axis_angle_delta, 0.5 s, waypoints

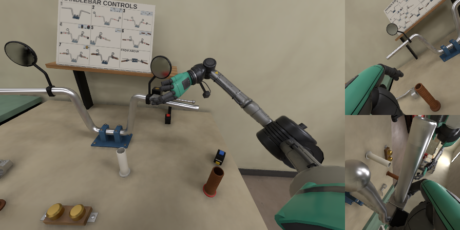R 599 -233 271, 65 64 -40, -74 66 -14, 70, tips 16 7 125, 24 94 127, 7 91 126, -10 43 56, -22 41 51. L 422 350 220, 44 -16 -88, -83 30 -47, 96, tips 15 10 124, 24 -103 125, 7 -103 125, -10 -40 66, -22 -39 60. Base. Head -29 23. Camera 167 -45 478, 72 -44 -53, -47 -88 9

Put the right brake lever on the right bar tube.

right position: 0.8 1.0 0.0; gripper: 5.6; thumb: 0.1 4.5 -1.1; index: -0.1 -1.5 0.2; middle: -0.1 -2.7 -0.6; ring: 0.0 0.0 0.0; little: 0.0 0.1 0.0
left position: 0.0 0.1 0.0; thumb: 0.0 0.0 0.1; index: 0.0 0.0 0.0; middle: 0.0 -0.1 0.0; ring: 0.0 0.0 0.0; little: 0.0 0.0 0.0
base: 0.0 0.0 0.0
